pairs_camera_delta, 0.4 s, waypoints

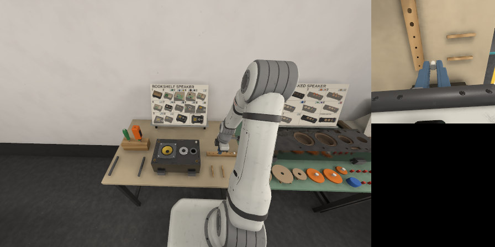R 222 181 806, 1 71 71, -3 71 -71, 12. Base. Head 2 44. Camera 816, 0 -72 -70

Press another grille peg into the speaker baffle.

position x=-116 y=+7 z=-65 rotation rx=-0.1 ry=-0.2 rz=+0.2 grip=-12 | base forward=+0 left=+0 turn_left=+0.0
